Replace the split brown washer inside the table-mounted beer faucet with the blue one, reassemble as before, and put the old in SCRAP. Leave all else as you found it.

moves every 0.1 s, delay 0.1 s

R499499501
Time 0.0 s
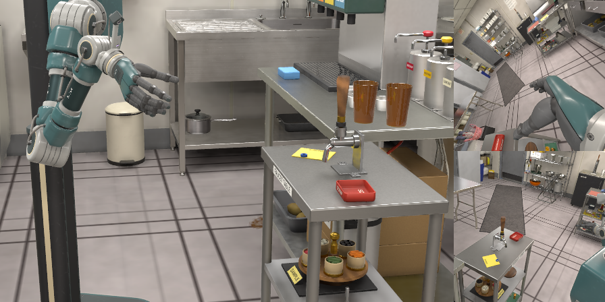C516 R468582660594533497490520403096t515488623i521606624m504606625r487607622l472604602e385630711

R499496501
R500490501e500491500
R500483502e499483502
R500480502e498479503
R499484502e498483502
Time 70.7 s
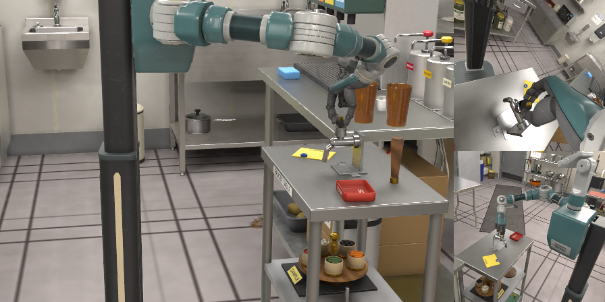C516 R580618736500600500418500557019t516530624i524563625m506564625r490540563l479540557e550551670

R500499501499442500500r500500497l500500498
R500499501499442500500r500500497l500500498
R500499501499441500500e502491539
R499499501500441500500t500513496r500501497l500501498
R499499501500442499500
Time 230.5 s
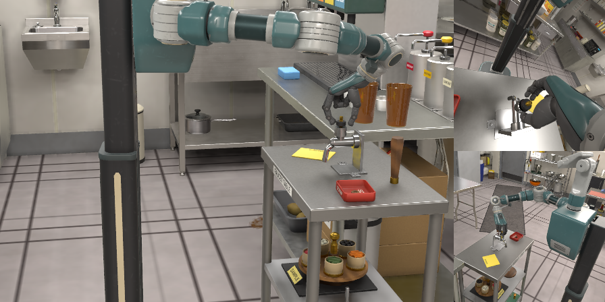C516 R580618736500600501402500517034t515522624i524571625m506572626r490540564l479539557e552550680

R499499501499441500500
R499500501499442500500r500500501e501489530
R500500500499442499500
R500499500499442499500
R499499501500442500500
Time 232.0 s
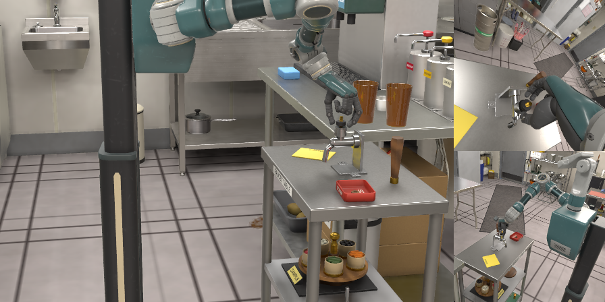C516 R579618736500600499598500482034t515522624i524571625m506572626r490540566l478539560e547526668

R499500501501442500500
R500500500501446500500
R501499501501465500500
hold
R500500502501498500500
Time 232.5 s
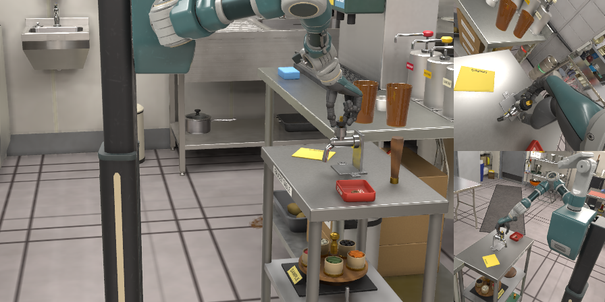C516 R579618736500600499580500560034t515522624i524571625m506572626r490540566l478539560e540525655

hold
hold
R499499500500502500500t500502500i500499500m500497499
R499499501500504500500t500508500i500493500m500495499e500506496
R499499501500505500500t500510500i500491500m500495500e500511494
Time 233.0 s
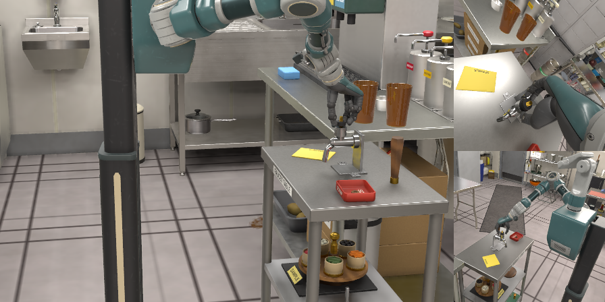C516 R579618736500600500580500559032t515523624i524570625m506570625r490540566l478539560e540526654

R499500501500507500500t500504500i500496500m500496500e501513495
R500500501500512500500t500504500i500499500m500496500
R499500501500520500500t500498500i499501500m500495500
R499500501499535500500t501503499i499498500m500499500
R499500501499549500500t501508498i499495499m500499499r500500498l501500498e516511533
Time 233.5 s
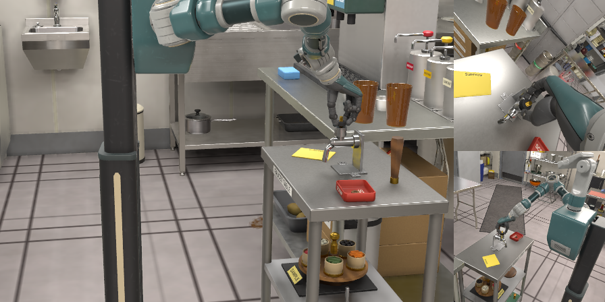C516 R579618736500600501593500538022t515528625i524566625m506564625r490540566l478539560e542532656

R499500502499556499500t502514496i499493498m500497498r500500497
R500499502499558499500t502514496i499493498m500496498l501500497
R500499502499559499500t502514496i499493498m500496498r500500497
R501499501499559499500t503514496m500496499r500500497l501500497e510507548
R501499501499559499500
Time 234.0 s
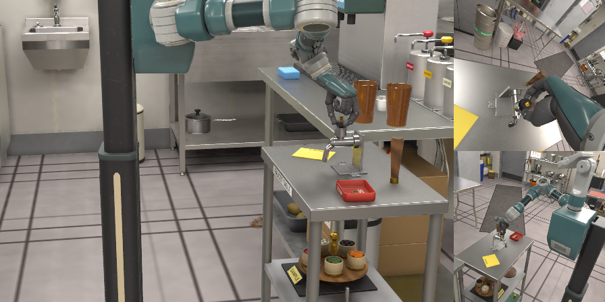C516 R579619736500600501582501442018t513530624i524564625m506563624r490540562l479539556e551537678

R501498501499559499500m500497499r500500497l500500498
R501499501499559500500l500500498
R501499500499559500500e501506526
R501499500500559500500t505515496r500501498l500501498e500500522
R501498500500559499500
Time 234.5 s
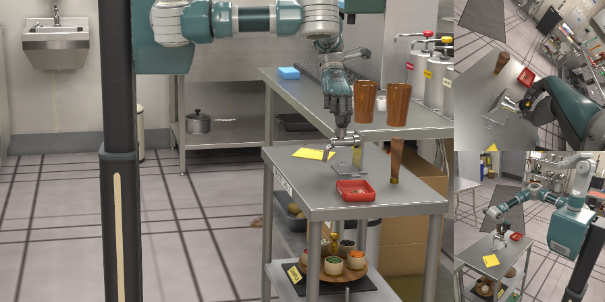C516 R579619736500600500491500400018t513530624i524564625m506563624r490540559l479539553e553542692

R501499500500559499500
R501499499500559500500t505514496r500501499l500501499
R501499499500559500500
R501499499500559500500
R500499498500559499500r499501499l500501499
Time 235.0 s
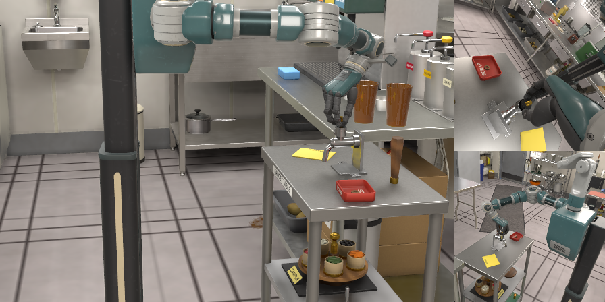C516 R579619737500600500414500448018t514530624i524564625m506563624r490541557l478541552e553549691

R500499498500559499500
R499499499500559499500
R499499499501559499500
R498499499501560499500
R498499499501560500500
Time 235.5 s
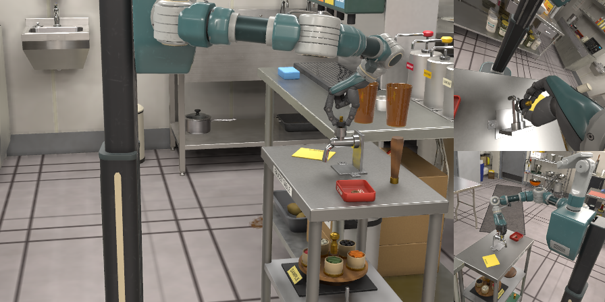C516 R580619736500600499412501548018t514530624i524564625m506563624r490542556l478542551e550552671

R498499500501559500500
R497499500501555500500
R497499501501536500500
R497499501501515500500
Rt505512497m500494498r500501499
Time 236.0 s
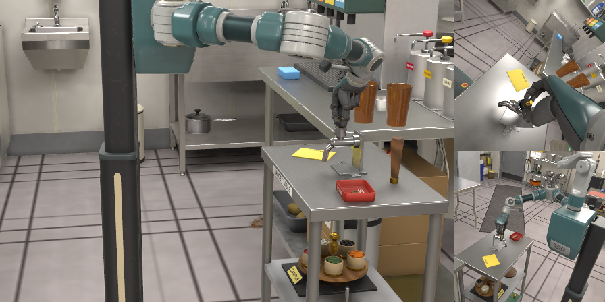C516 R580619736499600500485500599019t514531624i524564625m506564625r490542556l478542551e541548649

hold
R498499501500500500500
hold
hold
hold
R498499501500498499500t503511497m500496498
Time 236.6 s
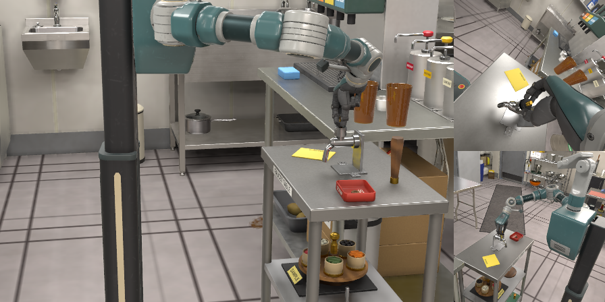C516 R580619736499600500488500599019t515530624i524564625m506564624r490543556l478542551e540548649

R498499502500496499500t501505499i500497499m500498499
R498499502500494499500t500499500i500501500m500501500
R498499501500491500500t500499500
R498499501501486500500t501499500i500502500m500502500
R499499501501480500500t501498500i500503500m500502500
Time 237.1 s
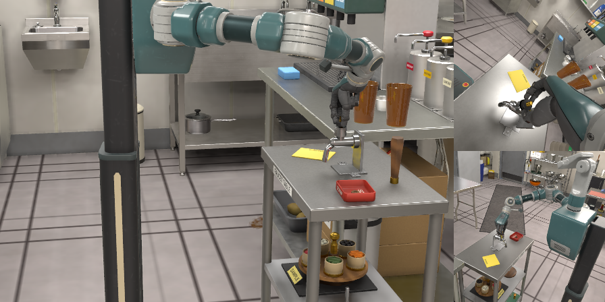C516 R579618736499600500475500597022t514528624i524565625m506565625r490543556l478542551e542549651

R500500501500466499500t500495500i500505500m500505500r500500501
R501500502500451499500t500495500i500505500m500506500r500499502l500499501
R500500502500443500500t500496500m500504500r500498506l501498505
R500499502500442500500r500499504l500498504
R499499501500442500500r500499506l501498506
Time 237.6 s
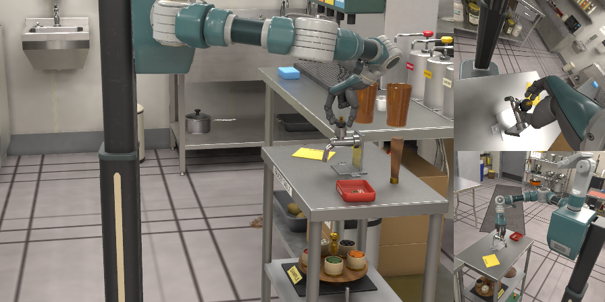C516 R580619736500600501412500547033t515523624i524571625m506571625r490541560l478540554e550553670

R499499501499442500500r500499505
R499499501499441500500r500499505l501500504
R499499501499441500500r500500502l500500502
R499499501500442499500r500500501e502481531
R499500500500442499500e500473523
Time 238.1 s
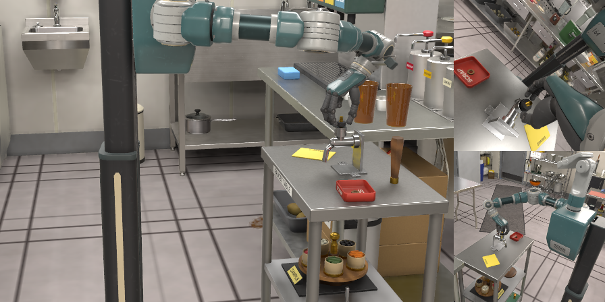C516 R579619736499600501410500456034t515523624i524571625m506571625r490540566l479539559e553552688

R500499500499442499500m500500501
R499500500499442500500
R499500500500442500500
R499500500500442500500
R498499500500442500500
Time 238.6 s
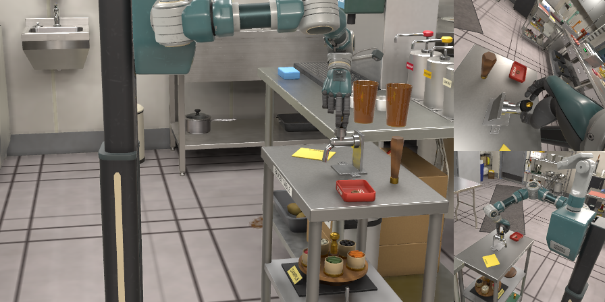C516 R580619736500600500493500400034t515523624i524571625m506571626r490540566l478539559e553541693

R498499501500442501500e498486476
R498500501500443501500
R499500500500443500500
R499500500500443500500
R499499501500442500500e489485458
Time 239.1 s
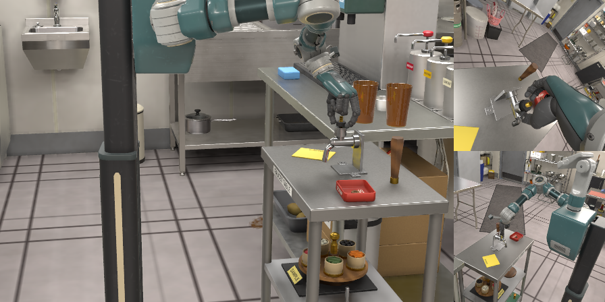C516 R580619736500600500582500443034t515523624i524571625m506571626r490540566l478539559e551532680

R498500501501442500500
R498500501501442501500
R499500500501442501500
R500499501501446500500
R501499501501466499500
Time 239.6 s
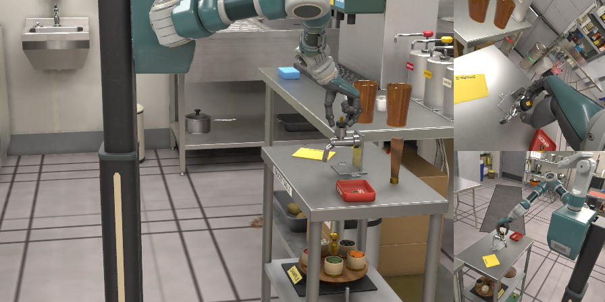C516 R579619736499600499590501543034t515523624i524571625m506571626r490540566l478539559e543526659

R501498502501487500500
R500499501
hold
Rt500503500i500498500m500497500
R499500501500502500500t500505500i500496500m500494500e500506496
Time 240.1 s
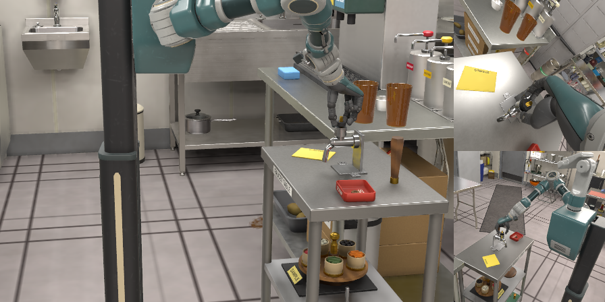C516 R579618736500600500580500560033t515523624i524571625m506571626r490540566l478539559e540524655

R499500501500503499500i500496500e500510494
R499500501500505499500t500504500i500496500m500494499e501512495
R499500501500508500500t500504500i500496500m500494499
R499499501500512500500t500504500i500496500m500495500
R499500501500519500500t500501500i500495500m501500500
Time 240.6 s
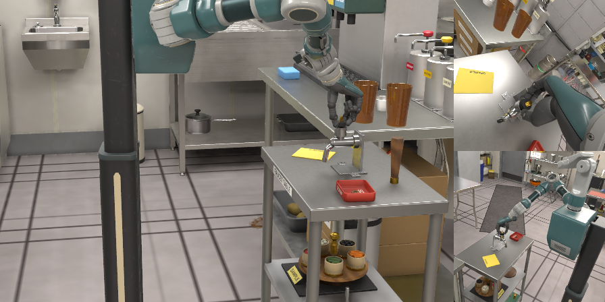C516 R580619736500600500585500553021t515529624i524565625m506564625r490540566l478539559e541528654

R499500501499532500500t501506498i499498499m500497498
R499500501499545500500t502518494i498493498m500491496r500500498l501501498
R499500502499551499500t503528489i498488495m499486494r500500497
R499499501499553499500t503531487i498485494m499485493l501501497
R500499501499553499500i498486495r500500497
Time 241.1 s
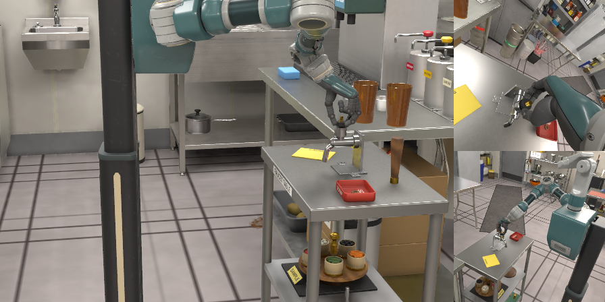C516 R579619736500600500599500486017t515531624i524564625m506562625r490540564l479540557e546533663

R500499501499553499500i497486495r500500497l500500498e511510544
R501499501499553499500l500500498e508507542
R501499501499553500500r500500497l500500498
R501499500500553500500
R501499500500553500500r500501497l500501498e502514524
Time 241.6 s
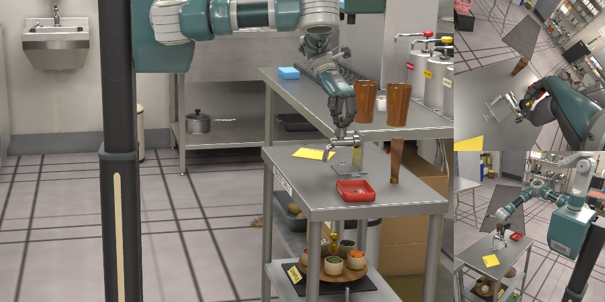C516 R579619736500600500547500412017t515531624i523563625m506562625r490540560l479540554e552539683

R501499500499554500500e500504524
R501498500499554499500e500501522
R501498500499553499500r500501498l500501498
R501499500500553499500
R501499499501553499500
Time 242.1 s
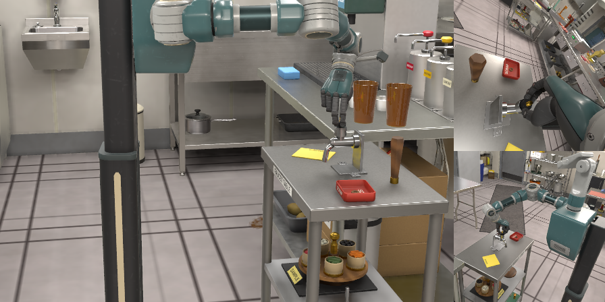C516 R579619737500600499456499410017t514531624i523564625m506562625r490541557l478542552e553544694

R501498499501554499500r499502499
R500498499500554500500
R500499499500550500500
R500498499500532500500
R500498499501513500500
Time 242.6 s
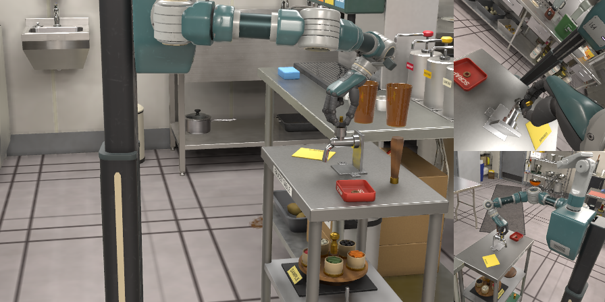C516 R580619736500600499402499479017t514531624i523563625m506562625r489543556l478542551e553551688

hold
R499498500501501499500
hold
hold
R500498500500509500500
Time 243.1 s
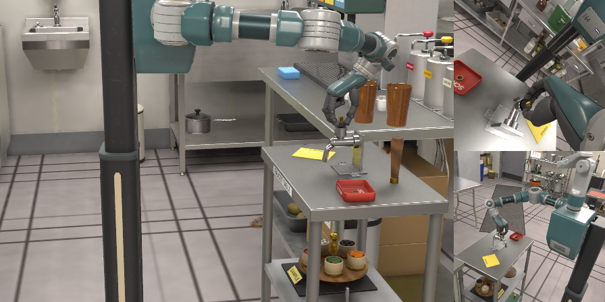C516 R580619736500600500401500484017t513531624i523563625m506563625r489543556l478542551e553551685

R500498500500519500500
R499498500500524500500
R499498500500524499500t507530488m500484493e498498483
R499498500500523499500
R499498500500524499500
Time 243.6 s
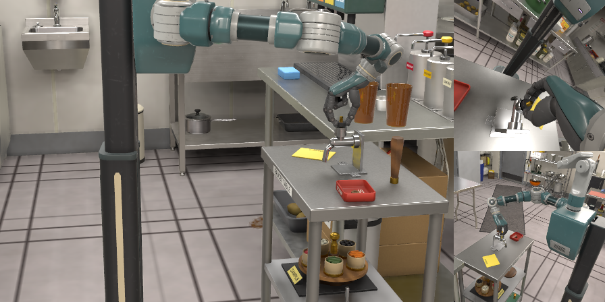C516 R580619736500600500402500522017t512531624i523563625m507563625r489543556l478542551e552551678

R499499500500524500500
R499499500501524500500
R499499500500524500500t511530487m498483492
R499499500500524499500
R499499500500524499500t514530488i498487496
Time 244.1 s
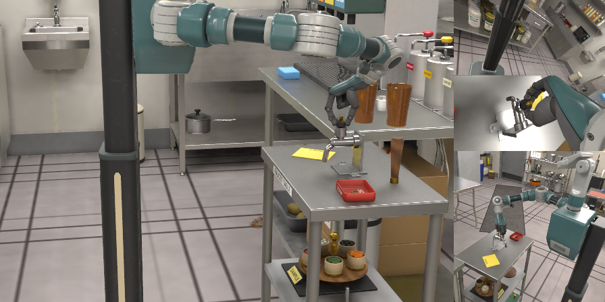C516 R580619736499600499420500559015t508532623i524562624m505562625r489543556l478542551e549551667

R499499500500523499500
R499499501500496500500t518529488m500485493
Ri497485495
hold
Rt516529487i496483494m501489494
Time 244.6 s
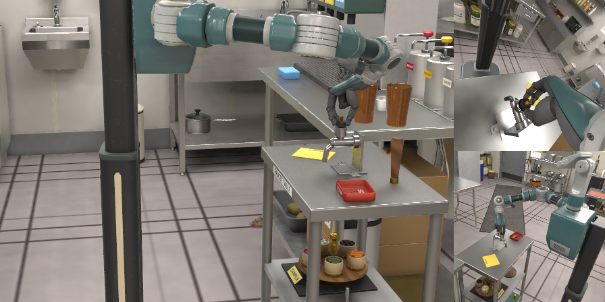C516 R580619737499600499422500563014t510533623i525564625m505559624r489543556l478542551e549551667

hold
Rt513522492i497487496m500492496
R496499498t504508498i500495499m499497499
R496498498t499500500i501500500m499501500
Rt499499500i501501500
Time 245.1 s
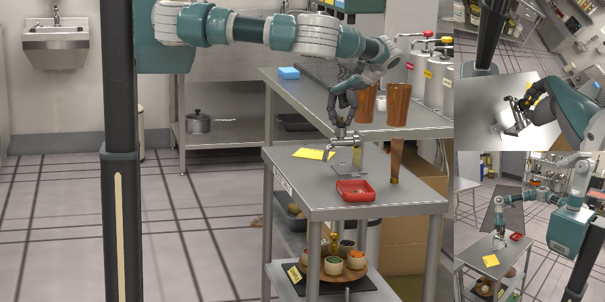C516 R580619737500600500422500563016t509531624i524565626m505559624r489543556l478542551e549551666

R497498498t501499500i501502500m500503500
R498498499t502499500i501503500m500503500
R499497500500499500500t503495500i500506500m500505500r500499501l500499501
R500493501500492500500t505489500i499510500m501512500r500499502
R500488502500483499500t506483500i499514500m501519500r500498506l501498505
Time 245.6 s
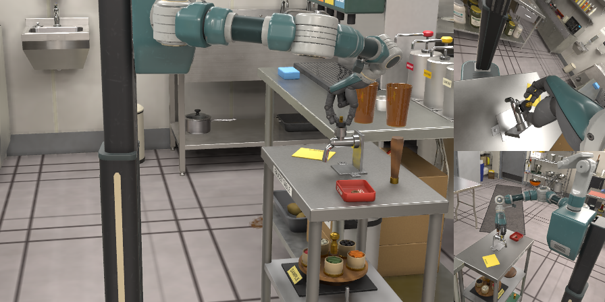C516 R579618736499600500422500562026t510526624i525569626m505566625r490542556l478541551e548551666

R499485502500468499500t504487500i499512500m501515500r500499504l501499503
R500483501500455500500i500506500m501508500r501498504l501499506
R502482500500447500500r500499505
R505484498500444500500l501499504
R510490493499442500500l500500502e502483538
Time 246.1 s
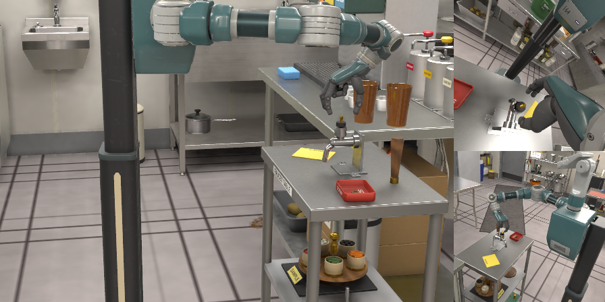C516 R580610736500600500400500497056t515512624i524582626m506582625r490540564l479539558e552548680

R516495488499442500500r500500502l500500501e500478531
R521499485499442500500e499481520
R523501483499442500500e499486507
R524502482500442500500e499486495
R524502482500442500500e498484485
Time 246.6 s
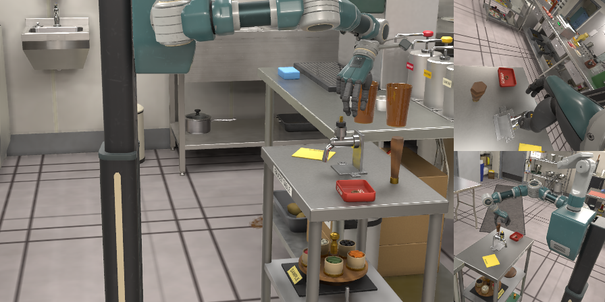C516 R591609728500600500461500408056t515511624i524582626m506582625r490540566l478539559e553537690

R524502482500442500500e497483477
R524503483500442500500e495486467
R524503483500442500500e493491458
R524502483500442500500
R524502484500443500500
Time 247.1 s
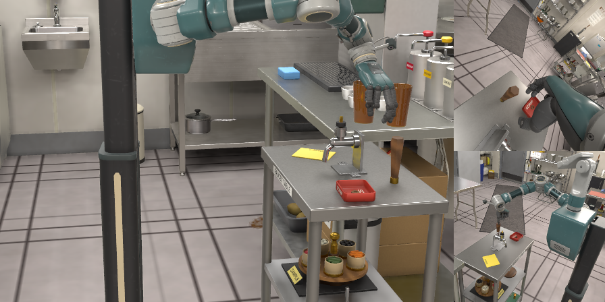C516 R604610718499600500558500419056t515511624i524582626m506582625r490540566l478539559e549530672

R523503485501447499500
R517508488501458499500
R511511492500471499500
R505512498500485500500
R502511500
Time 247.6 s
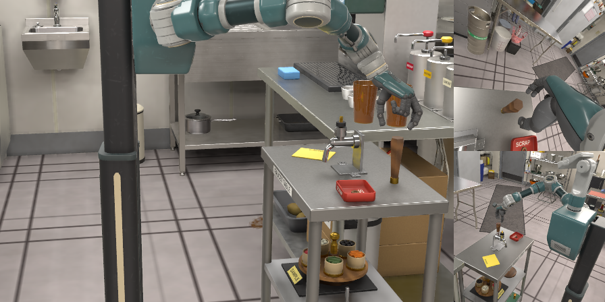C516 R612613711500600499595500469056t515511624i524582626m506582625r490540566l478539559e543531658

R499507501501499500500
R499503501
hold
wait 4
R498499501
hold
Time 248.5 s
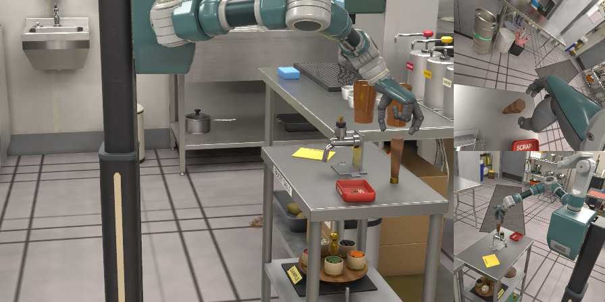C516 R612616711500600500596500471056t515511624i524582626m506582625r490540566l478539559e543533657

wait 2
R500506503
R501513505
R501516505
R500514503
R499512502
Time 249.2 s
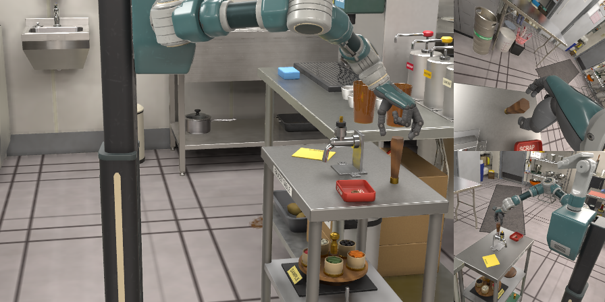C516 R613620713500600500596500471056t515511624i524582626m506582625r490540566l478539559e545536658

R498511501
hold
R499502501
hold
hold
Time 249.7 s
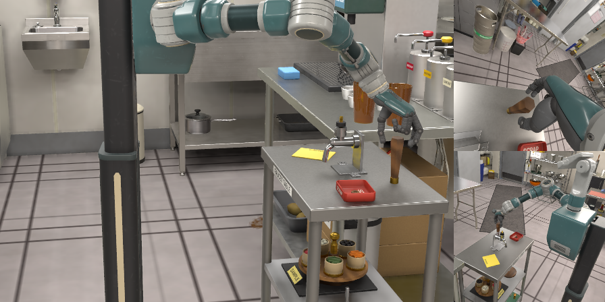C516 R613625713500600500596500471056t515511624i524582626m506582625r490540566l478539559e545538659

Rt500503500i499497499m500497500
Rt500509500i499491499m500492500
Rt500512500i500488500m500488500
Rt500511500i500488500m500488500
Rt500510500i500489500m500488500
Rt500509500i500495500m500495500
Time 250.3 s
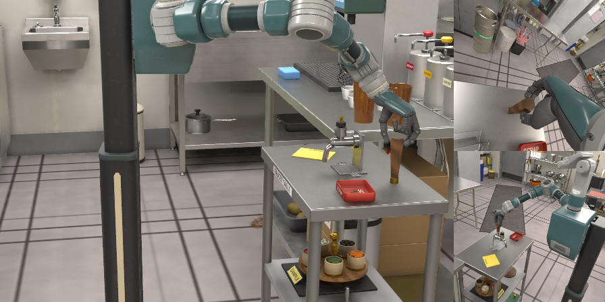C516 R613625713500600500596500471031t515523624i524569625m506569625r490540566l478539559e545538659

Rt500503499i500498499m500498499
Rt502516496i499493498m500493497r500501498l501500498
Rt503527490i498486495m499487494r500500497
Rt504531488i498484495m499485493l501500497
R499498501t503532488i498482494m499483493r500500497
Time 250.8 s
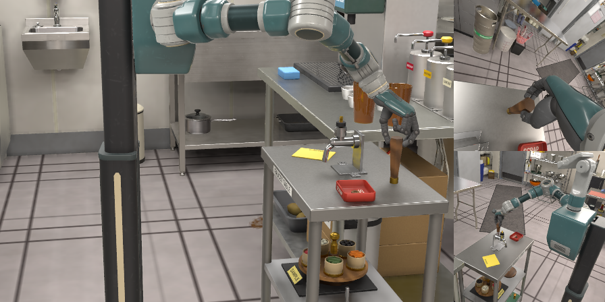C516 R613625713500600500596500471027t515525624i524567625m506567625r490540564l479539557e545538659

R498492501r500500497l500500498
R498484501r500500497l500500498
R499474501500499499500r500500497l500500498
R499465501499497499500e494480494
R499455501499493500500i497483495r500501497l500501498e491475491
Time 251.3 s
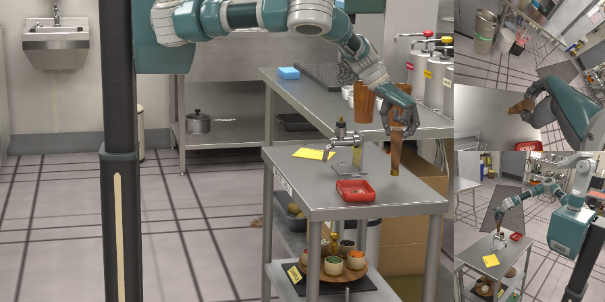C516 R613616713501600500596499473027t515525624i525566625m506567625r490540560l479540554e544533657

R498448501500488500500e487473486
R497445502500482500500
R493446504500476501500t504532488r500501498l500501498
R484451510500472501500
R474459517500469500500
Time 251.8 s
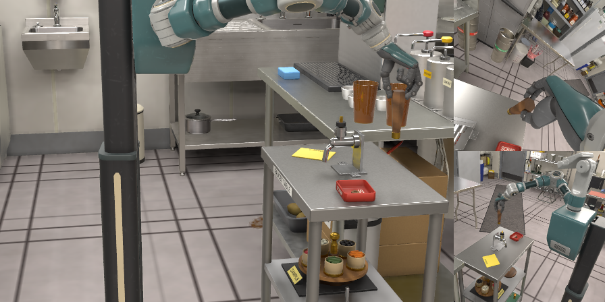C516 R611591714500600500600500502027t515525624i524566625m506567625r490541557l478541552e537523651

R463473524500469500500r499502499l500501499
R457486528500470500500
R454495530500474501500e494498493
R454499529500479501500e497497498
R456500527500486500500
